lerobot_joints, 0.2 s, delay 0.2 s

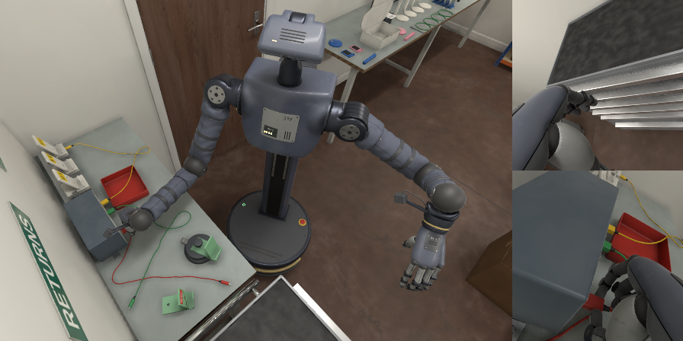R joints 22 13 6 80 -33 -108 109, 496 -471 41, 16 -16 -97, -58 -82 4, 6, tips 17 32 107, 19 60 109, 7 46 63, -10 43 56, -22 42 51. L joints 1 64 31 119 68 -93 14, 432 457 322, 0 0 -100, -100 0 0, 96, tips 15 12 123, 21 -106 124, 4 -106 125, -13 -107 122, -28 -104 102. Torso joints 759. Base. Camera 839 125 1107, -59 -16 -79, -31 95 4
{"right_j1.pos": 22.4, "right_j2.pos": 12.7, "right_j3.pos": 6.1, "right_j4.pos": 79.9, "right_j5.pos": -32.6, "right_j6.pos": -107.6, "right_j7.pos": 109.1, "right_grip.pos": 6, "right_thumb_x.pos": 17.0, "right_thumb_y.pos": 31.9, "right_thumb_z.pos": 106.6, "right_index_x.pos": 19.2, "right_index_y.pos": 60.1, "right_index_z.pos": 108.9, "right_middle_x.pos": 6.7, "right_middle_y.pos": 45.5, "right_middle_z.pos": 62.6, "right_ring_x.pos": -10.3, "right_ring_y.pos": 43.0, "right_ring_z.pos": 56.0, "right_little_x.pos": -22.0, "right_little_y.pos": 42.0, "right_little_z.pos": 50.9, "left_j1.pos": 1.3, "left_j2.pos": 64.2, "left_j3.pos": 30.8, "left_j4.pos": 118.6, "left_j5.pos": 68.2, "left_j6.pos": -93.4, "left_j7.pos": 13.6, "left_grip.pos": 100, "left_thumb_x.pos": 15.0, "left_thumb_y.pos": 12.0, "left_thumb_z.pos": 123.1, "left_index_x.pos": 21.1, "left_index_y.pos": -105.6, "left_index_z.pos": 124.2, "left_middle_x.pos": 4.0, "left_middle_y.pos": -106.2, "left_middle_z.pos": 125.3, "left_ring_x.pos": -12.6, "left_ring_y.pos": -106.9, "left_ring_z.pos": 121.5, "left_little_x.pos": -28.2, "left_little_y.pos": -104.4, "left_little_z.pos": 102.2, "t1.pos": 758.6, "forward.pos": 0.0, "left.pos": 0.0, "turn_left.pos": 0.0}

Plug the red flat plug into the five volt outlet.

{"right_j1.pos": 23.1, "right_j2.pos": 12.7, "right_j3.pos": 5.9, "right_j4.pos": 78.8, "right_j5.pos": -32.9, "right_j6.pos": -107.6, "right_j7.pos": 109.4, "right_grip.pos": 0, "right_thumb_x.pos": 21.1, "right_thumb_y.pos": 52.7, "right_thumb_z.pos": 94.0, "right_index_x.pos": 22.9, "right_index_y.pos": 38.0, "right_index_z.pos": 92.7, "right_middle_x.pos": 6.8, "right_middle_y.pos": 45.5, "right_middle_z.pos": 62.7, "right_ring_x.pos": -10.4, "right_ring_y.pos": 43.0, "right_ring_z.pos": 55.9, "right_little_x.pos": -21.5, "right_little_y.pos": 41.8, "right_little_z.pos": 50.4, "left_j1.pos": 1.5, "left_j2.pos": 64.3, "left_j3.pos": 30.5, "left_j4.pos": 118.6, "left_j5.pos": 68.2, "left_j6.pos": -93.3, "left_j7.pos": 13.8, "left_grip.pos": 100, "left_thumb_x.pos": 15.0, "left_thumb_y.pos": 12.0, "left_thumb_z.pos": 123.1, "left_index_x.pos": 21.1, "left_index_y.pos": -105.6, "left_index_z.pos": 124.2, "left_middle_x.pos": 4.0, "left_middle_y.pos": -106.2, "left_middle_z.pos": 125.3, "left_ring_x.pos": -12.6, "left_ring_y.pos": -106.9, "left_ring_z.pos": 121.5, "left_little_x.pos": -28.2, "left_little_y.pos": -104.4, "left_little_z.pos": 102.2, "t1.pos": 758.6, "forward.pos": 0.0, "left.pos": 0.0, "turn_left.pos": 0.0}
